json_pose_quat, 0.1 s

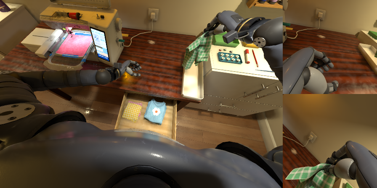R 595 -202 516, 45 20 -87, 79 35 49, 0, tips 14 44 125, 21 54 126, 1 50 126, -13 47 122, -28 49 110. L 474 95 327, 19 -77 -61, -98 -17 -8, 32, tips 14 -24 124, 21 -71 125, 4 -70 125, -13 -71 121, -27 -72 110. Base. Camera 110 11 803, 41 8 -91, 19 -98 0
{"right": {"position": [0.595, -0.202, 0.516], "rotation": [0.140, 0.526, 0.811, 0.214], "gripper": 0.000, "thumb": [0.014, 0.044, 0.125], "index": [0.021, 0.054, 0.126], "middle": [0.001, 0.050, 0.126], "ring": [-0.013, 0.047, 0.122], "little": [-0.028, 0.049, 0.110]}, "left": {"position": [0.474, 0.095, 0.327], "rotation": [0.254, 0.674, -0.592, 0.361], "gripper": 0.032, "thumb": [0.014, -0.024, 0.124], "index": [0.021, -0.071, 0.125], "middle": [0.004, -0.070, 0.125], "ring": [-0.013, -0.071, 0.121], "little": [-0.027, -0.072, 0.110]}, "base": [0.000, 0.000, 0.000]}

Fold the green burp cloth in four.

{"right": {"position": [0.581, -0.167, 0.526], "rotation": [0.134, 0.502, 0.824, 0.224], "thumb": [0.021, 0.086, 0.102], "index": [0.019, 0.031, 0.115], "middle": [0.006, 0.037, 0.119]}, "left": {"position": [0.479, 0.090, 0.331], "rotation": [0.275, 0.682, -0.547, 0.401], "thumb": [0.015, -0.024, 0.124], "middle": [0.004, -0.071, 0.125], "little": [-0.027, -0.073, 0.110]}}
